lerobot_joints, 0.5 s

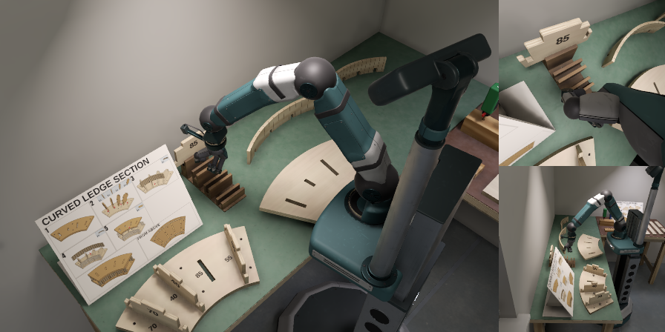R joints -15 29 106 47 99, 524 154 148, -8 59 -80, 6 -80 -60, 0, tips 54 49 68, 20 35 73, 6 36 72. Torso joints 697. Base. Camera -184 860 1322, 41 -52 -75, -79 -61 0
{"j1.pos": -14.7, "j2.pos": 29.1, "j3.pos": 106.0, "j4.pos": 46.6, "j5.pos": 99.4, "grip.pos": 0, "thumb_x.pos": 54.3, "thumb_y.pos": 49.2, "thumb_z.pos": 67.9, "index_x.pos": 19.6, "index_y.pos": 35.2, "index_z.pos": 73.4, "middle_x.pos": 5.8, "middle_y.pos": 35.6, "middle_z.pos": 72.3, "t1.pos": 697.0, "forward.pos": 0.0, "left.pos": 0.0, "turn_left.pos": 0.0}

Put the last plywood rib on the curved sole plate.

{"j1.pos": -7.8, "j2.pos": 39.6, "j3.pos": 83.5, "j4.pos": 57.3, "j5.pos": 114.9, "grip.pos": 0, "thumb_x.pos": 55.1, "thumb_y.pos": 49.7, "thumb_z.pos": 68.2, "index_x.pos": 19.6, "index_y.pos": 35.1, "index_z.pos": 73.3, "middle_x.pos": 5.5, "middle_y.pos": 35.6, "middle_z.pos": 72.4, "t1.pos": 697.0, "forward.pos": -0.1, "left.pos": 0.0, "turn_left.pos": 0.0}
